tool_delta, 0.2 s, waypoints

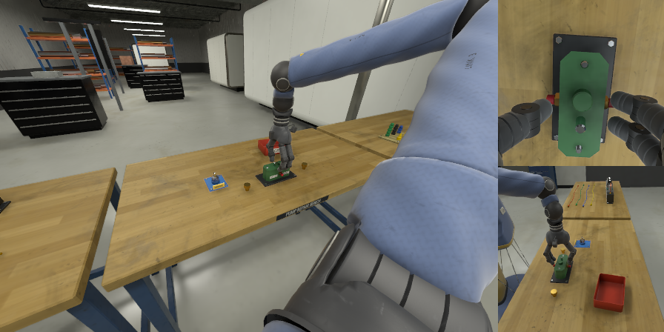R 127 396 678, 0 100 1, 44 1 -90, 63, tips 0 -43 177, 15 42 178, -15 42 178. Camera 475, 0 52 85, 100 0 0

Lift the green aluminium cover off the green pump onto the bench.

R500500503500500500501t500500500i500500500m500500500
